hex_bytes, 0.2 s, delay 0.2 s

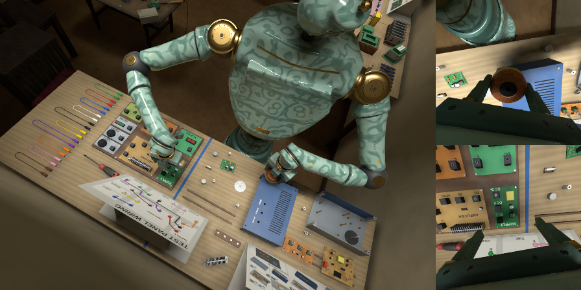R -112 904 348, 1 100 -1, 94 -1 -33, 110. L 333 921 326, -1 100 1, 65 1 -76, 69. Base. Camera 1034, 9 89 44, 100 -10 0

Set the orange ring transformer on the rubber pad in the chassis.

80080080080080080000088FA487EF7F080C7B9772800800800
